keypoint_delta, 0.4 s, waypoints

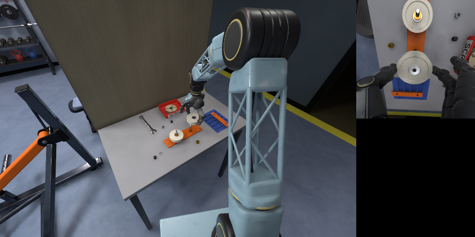R 100 659 713, 0 100 0, -56 1 83, 82, tips 0 -57 176, 30 94 176, 0 49 178, -30 103 173. Camera 788, 0 69 73, 100 0 0

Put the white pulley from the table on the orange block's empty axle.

R484516489493500512509501488t500522498i500501500m500467493r500505496
